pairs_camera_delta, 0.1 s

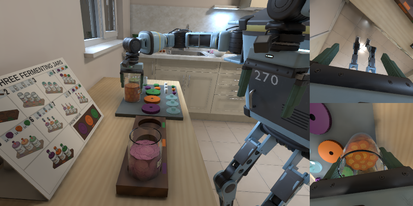R -122 -93 906, -5 91 41, -100 -6 0, 90. L 259 -5 411, -5 91 41, -37 -40 84, 110. Base. Camera 396, 5 -91 -41

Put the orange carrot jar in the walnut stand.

R: position x=+3 y=-11 z=-19 rotation rx=-0.1 ry=-0.1 rz=+0.1 grip=-10 | L: position x=+0 y=+0 z=+0
